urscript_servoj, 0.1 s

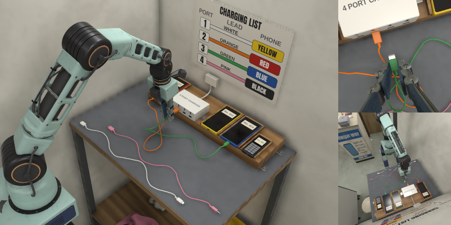R joints 23 32 28 99 -21 44 16, 580 -13 935, 17 0 -98, -2 -100 0, 15. Torso joints 327. Base. Camera -196 -740 1843, 56 52 -65, 69 -72 2
servoj([0.3937, 0.5543, 0.4881, 1.7285, -0.3707, 0.7667, 0.2814])
rq_move(228)
set_torso([0.327])
set_base([0.000, 0.000, 0.0000])

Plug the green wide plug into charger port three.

servoj([0.3943, 0.5552, 0.4891, 1.7286, -0.3695, 0.7643, 0.2806])
rq_move(254)
